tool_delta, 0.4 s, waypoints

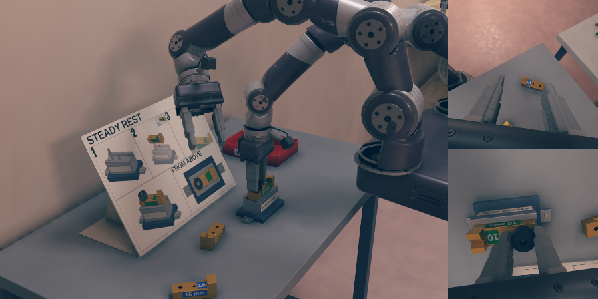R 78 663 1299, 0 100 1, -47 0 -88, 31. L -37 462 1091, 20 70 -69, -96 1 -27, 52. Base. Camera 756, 0 40 91, 100 0 0

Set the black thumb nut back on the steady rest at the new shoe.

R500501504499500598469 L500500501 B500500500
